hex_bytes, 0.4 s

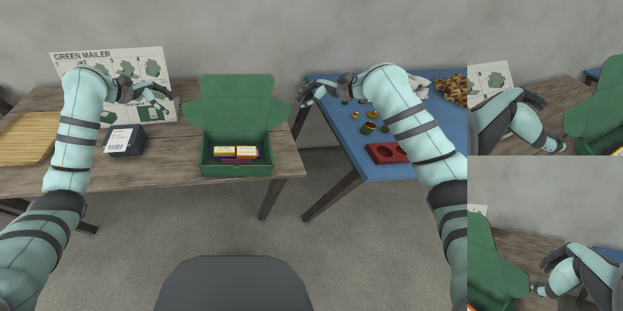R 218 348 466, -66 75 -1, -1 0 100, 26, tips 13 20 104, 18 59 105, 4 59 105. L -211 350 458, 66 75 0, 0 -1 -100, 64, tips 13 -1 105, 18 -77 106, 3 -77 105. Base. Head 0 46. Camera 1343, 0 81 58, 100 0 0

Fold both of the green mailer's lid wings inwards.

8188087FF80980E816AE98008008008008008008008008008287D580B80780880F361800800800800800800800800800800800800800800
